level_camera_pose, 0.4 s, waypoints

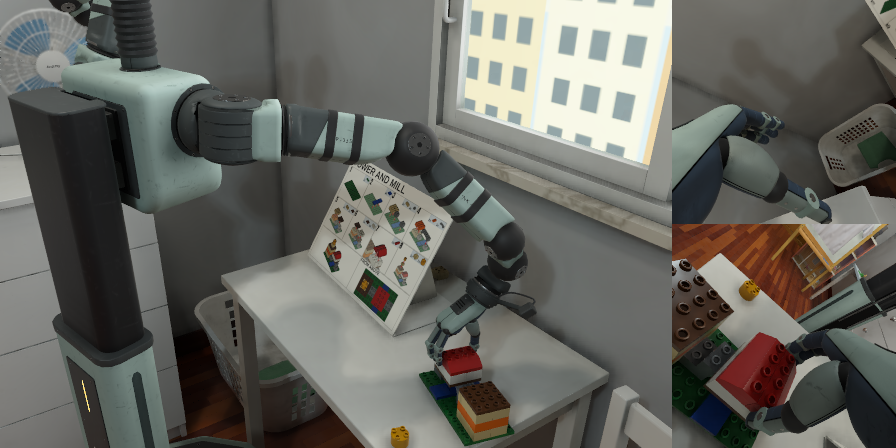R 212 713 915, 0 100 -1, -96 0 -27, 58, tips 12 3 104, 20 73 105, 5 73 105, -8 36 47. L -480 326 1487, 0 100 0, -67 0 -75, 81, tips 13 10 103, 18 -89 104, 3 -90 105, -11 -90 102. Base. Camera 792, -1 43 90, 100 1 0
R553678479500600499404500473058t500500500i500500500m500500500r500500500 L380581622500600500433500425081t500500500i500500500m500500500r500500500 B500500500

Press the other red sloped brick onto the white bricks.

R545679480500600499406500465043t502527497i499486499m500487498 L380581621
